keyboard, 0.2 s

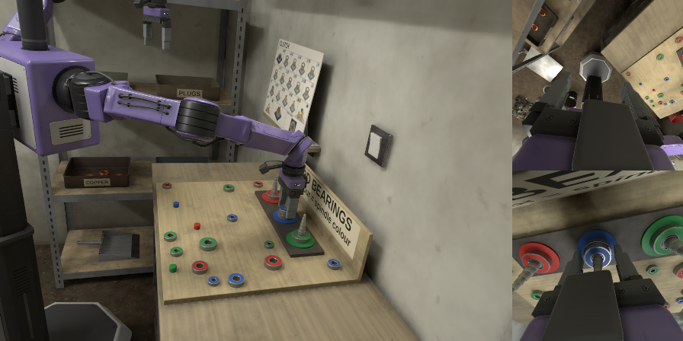R 156 563 1012, 0 100 0, 26 0 -96, 59. L -348 165 1439, 0 100 0, 78 0 -63, 94. Base. Camera 1481, 4 40 91, 99 -11 0

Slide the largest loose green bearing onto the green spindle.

R> a3 r1 s1
